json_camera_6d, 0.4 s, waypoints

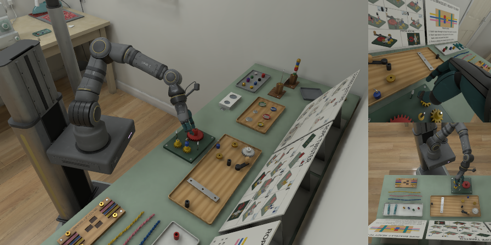R 34 28 1061, 43 72 54, -14 64 -75, 15, tips 13 20 104, 13 59 105, 6 37 62. Base. Camera 826, 0 -76 -65
{"arm": {"position": [0.034, 0.028, 1.061], "rotation": [0.891, -0.250, -0.379, -0.141, 0.643, -0.753], "gripper": 0.015, "thumb": [0.013, 0.020, 0.104], "index": [0.013, 0.059, 0.105], "middle": [0.006, 0.037, 0.062]}, "base": [0.000, 0.000, 0.000]}

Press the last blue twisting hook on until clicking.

{"arm": {"position": [0.108, 0.033, 1.095], "rotation": [0.806, -0.049, -0.590, -0.461, 0.575, -0.676], "gripper": 0.015, "thumb": [0.013, 0.020, 0.104], "index": [0.012, 0.058, 0.105], "middle": [0.006, 0.036, 0.062]}, "base": [0.000, 0.000, 0.000]}
